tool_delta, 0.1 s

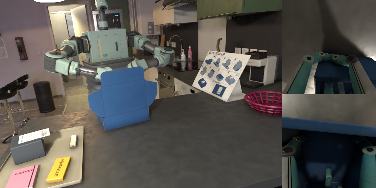R -179 436 974, 0 100 0, 2 0 100, 136, tips 0 -76 147, 66 36 147, -67 38 146. L -45 425 1090, 0 100 -1, 85 0 -52, 3, tips 0 8 142, 6 0 140, -12 -8 143. Base. Camera 451, -3 30 95, 100 9 0

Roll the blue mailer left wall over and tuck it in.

R500500507500499500485t500500500i492501502m504500501 L499501501500500500516t500481486i476510480m531517475 B500500500
